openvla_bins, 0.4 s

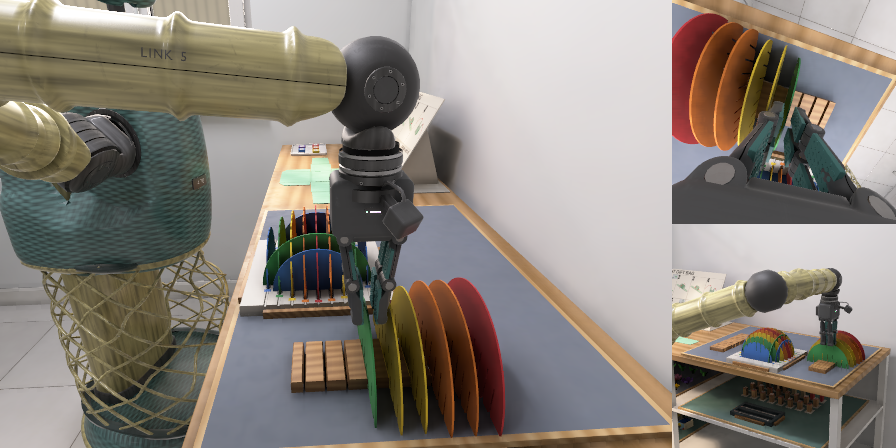R 36 86 459, 1 93 38, -100 3 -5, 13. Camera 364, -1 -93 -38

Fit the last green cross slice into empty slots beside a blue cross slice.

128 129 129 128 128 128 0
